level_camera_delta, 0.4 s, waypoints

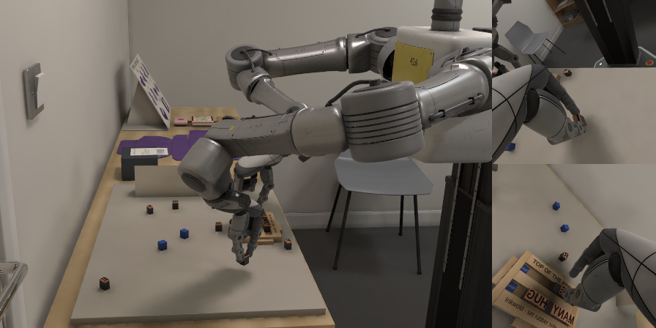R 26 493 1237, -1 98 17, -99 0 -10, 10, tips 16 32 134, 17 70 136, 7 47 75, -11 44 67. L 12 509 1005, 0 100 0, -59 0 -81, 4, tips 16 -36 134, 17 -65 136, 7 -47 75, -10 -44 66. Base. Camera 577, 1 31 95, 100 -3 0

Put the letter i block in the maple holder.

R456438552496502500499t500500500i500498500m500500505r500499504 L503487554499432501496t501495499i501504499m500500498r500500499 B500500500
